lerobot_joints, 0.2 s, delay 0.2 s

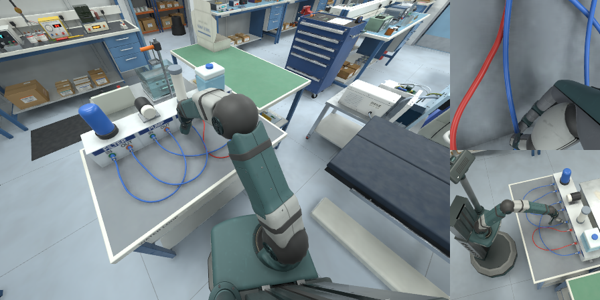R joints -28 38 87 26 -128, 670 289 48, 86 -7 -51, -41 49 -77, 0, tips 15 36 124, 16 56 125, 6 43 72. Torso joints 537. Base. Camera 14 164 632, 61 -7 -79, -11 -99 0
{"j1.pos": -28.4, "j2.pos": 37.6, "j3.pos": 86.8, "j4.pos": 25.7, "j5.pos": -128.5, "grip.pos": 0, "thumb_x.pos": 15.4, "thumb_y.pos": 36.4, "thumb_z.pos": 123.9, "index_x.pos": 16.1, "index_y.pos": 55.6, "index_z.pos": 125.2, "middle_x.pos": 6.4, "middle_y.pos": 43.3, "middle_z.pos": 71.9, "t1.pos": 537.0, "forward.pos": 0.0, "left.pos": 0.0, "turn_left.pos": 0.0}

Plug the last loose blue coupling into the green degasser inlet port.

{"j1.pos": -28.4, "j2.pos": 38.5, "j3.pos": 85.2, "j4.pos": 26.5, "j5.pos": -128.5, "grip.pos": 0, "thumb_x.pos": 16.5, "thumb_y.pos": 48.3, "thumb_z.pos": 119.8, "index_x.pos": 18.1, "index_y.pos": 42.3, "index_z.pos": 120.2, "middle_x.pos": 6.5, "middle_y.pos": 43.4, "middle_z.pos": 67.2, "t1.pos": 537.0, "forward.pos": 0.2, "left.pos": 0.0, "turn_left.pos": 0.0}
